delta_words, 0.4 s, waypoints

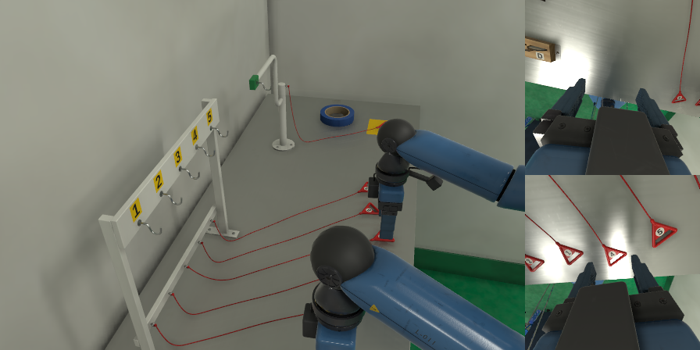R 244 712 806, 0 100 -1, 18 1 98, 66. L 74 628 400, 0 100 0, 22 0 98, 94. Camera 1610, -3 57 82, 100 5 0

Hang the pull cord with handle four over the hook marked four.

R left 1 down 17 away 7 tipaway 0 L right 0
